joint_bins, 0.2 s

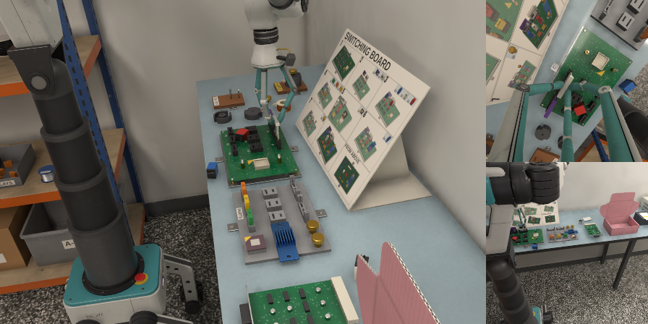R joints 89 20 -118 78 -89 65 58, 541 -52 77, 2 -9 -100, -100 -2 -1, 4, tips 0 -13 198, 4 5 198, -5 5 198. Torso joints 487. Base. Camera 388 -1090 616, 5 84 -53, 99 -12 -9

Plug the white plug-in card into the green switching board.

127 127 128 126 128 128 128 10 128 128 128 128 128 128 128 128 128 128 128 128 128
